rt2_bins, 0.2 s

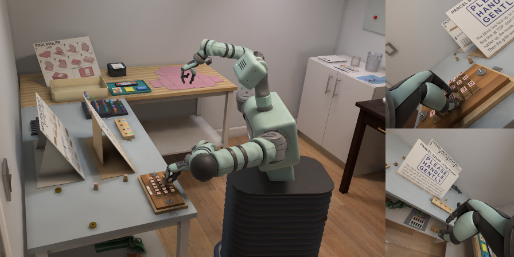R 398 -400 303, 0 0 -100, 100 0 0, 10, tips 13 23 104, 13 55 105, 5 36 62. L 480 118 52, 28 -12 -95, -91 -34 -22, 3, tips 12 -28 104, 13 -51 105, 6 -38 56. Base. Camera 504 1485 970, -7 -89 -44, -100 5 5

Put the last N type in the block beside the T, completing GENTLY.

0 128 128 128 128 128 128 221 128 128 128 128 128 128 128 128 128 128 128 127 134 140 128 255 128 128 128 128 128 128 128 128 128 128 128 128
